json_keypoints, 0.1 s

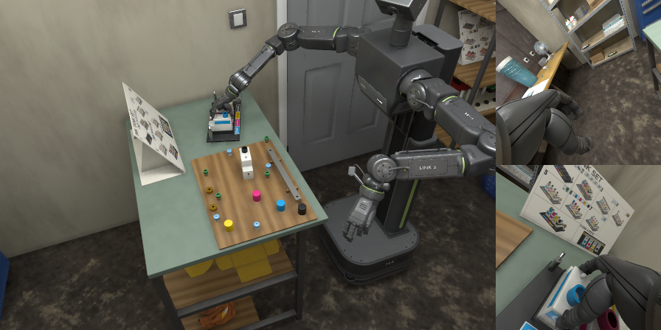R 634 -382 96, 3 4 -100, 94 -33 2, 79, tips 13 -4 104, 20 88 105, 4 85 106, -9 36 47, -18 35 43. L 469 484 234, 0 0 -100, -83 -56 0, 39, tips 13 -14 104, 20 -65 105, 5 -65 105, -8 -34 56, -18 -33 50. Base. Camera 894 1025 1127, -18 -70 -69, -95 31 -7
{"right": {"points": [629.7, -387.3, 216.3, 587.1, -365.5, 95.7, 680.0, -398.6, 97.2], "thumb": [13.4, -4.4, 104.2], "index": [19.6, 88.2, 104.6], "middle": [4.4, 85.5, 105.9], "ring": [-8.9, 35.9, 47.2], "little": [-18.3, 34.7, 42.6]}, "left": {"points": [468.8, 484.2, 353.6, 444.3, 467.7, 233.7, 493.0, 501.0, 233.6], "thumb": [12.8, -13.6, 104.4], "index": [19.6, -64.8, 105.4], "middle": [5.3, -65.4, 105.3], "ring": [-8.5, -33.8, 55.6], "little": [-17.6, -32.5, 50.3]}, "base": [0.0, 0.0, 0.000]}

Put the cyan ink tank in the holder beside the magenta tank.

{"right": {"points": [630.1, -387.4, 216.2, 594.1, -368.0, 95.8, 673.4, -396.1, 97.0], "thumb": [13.4, 17.2, 104.8], "index": [19.5, 79.2, 106.6], "middle": [4.4, 75.0, 105.9], "ring": [-9.1, 36.1, 47.1], "little": [-18.0, 34.7, 42.6]}, "left": {"points": [469.1, 484.2, 353.6, 444.5, 467.5, 233.6, 493.4, 500.9, 233.5], "thumb": [12.9, -14.1, 104.5], "index": [19.6, -64.2, 105.5], "middle": [5.3, -65.5, 105.3], "ring": [-8.5, -33.8, 55.9], "little": [-17.3, -32.5, 50.4]}, "base": [0.1, -0.1, 0.000]}
